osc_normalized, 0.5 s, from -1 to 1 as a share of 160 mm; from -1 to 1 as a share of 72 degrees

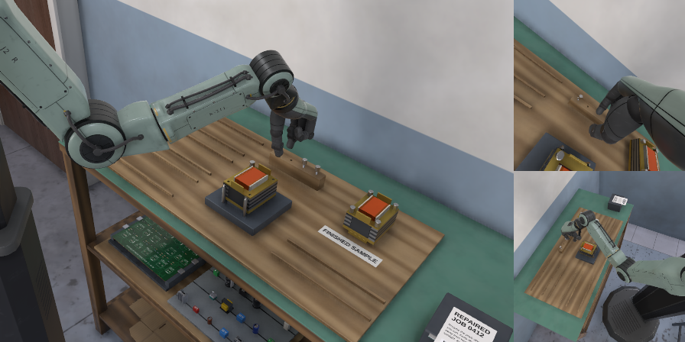R 285 -592 125, 0 0 -100, 67 -74 0, 13, tips 20 33 149, 21 78 150, 8 52 89, -13 49 80. Base. Camera -632 -324 744, 79 -18 -59, -16 -98 9

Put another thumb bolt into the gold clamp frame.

[0.126, -0.351, -0.164, 0.003, -0.001, 0.160, 0.77, 0.000, 0.000, 0.000, 0.000, 0.000, 0.000, 0.000, 0.000, 0.000, 0.000, 0.000, 0.000, 0.000, 0.000, 0.000]
